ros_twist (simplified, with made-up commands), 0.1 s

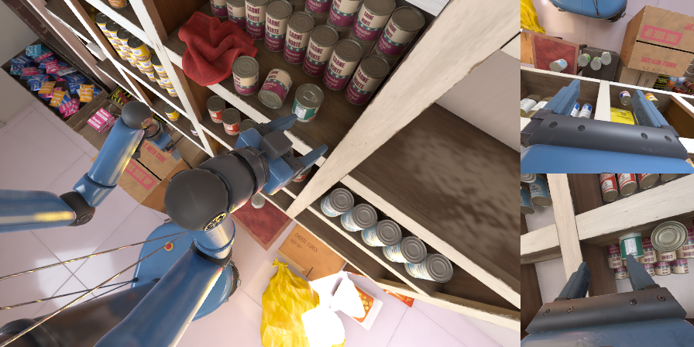R 580 -201 1312, 89 -19 -42, 21 98 0, 66. L 453 216 894, 0 0 -100, 0 100 0, 94. Camera 382 -252 1698, 24 17 -95, 62 -79 1

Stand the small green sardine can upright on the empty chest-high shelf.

right_twist: {linear: {x: 0.024, y: 0.019, z: -0.022}, angular: {x: 0.00, y: 0.00, z: 0.44}}
right_gripper: {position: 0.066}
left_twist: {linear: {x: 0.000, y: 0.000, z: 0.000}, angular: {x: 0.00, y: 0.00, z: 0.00}}
left_gripper: {position: 0.094}
